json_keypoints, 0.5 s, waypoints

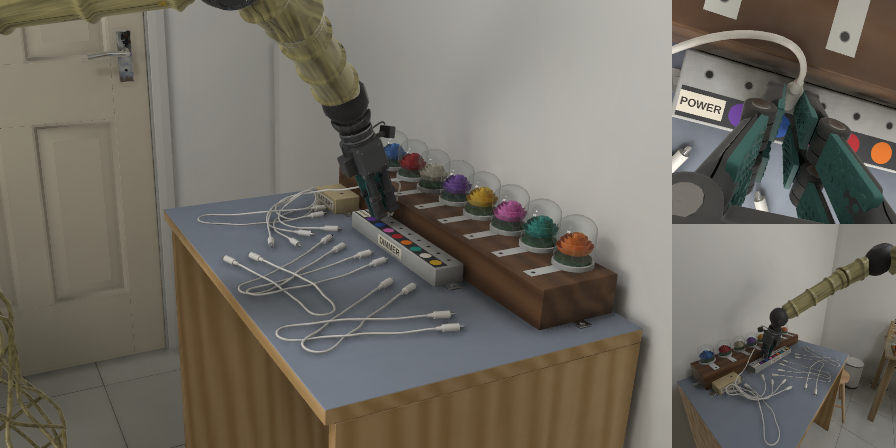R 888 2 75, 36 8 -93, 21 -98 0, 11. Base. Camera 460 -1414 591, 22 91 -35, 97 -23 1
{"arm": {"points": [843.9, -8.1, 186.4, 884.3, 16.7, 75.1, 890.9, -13.2, 75.1]}, "base": [0.0, 0.0, 0.000]}

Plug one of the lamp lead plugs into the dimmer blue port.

{"arm": {"points": [854.9, -4.9, 168.9, 896.8, 14.8, 57.8, 901.0, -4.8, 57.7]}, "base": [0.1, 0.0, 0.000]}
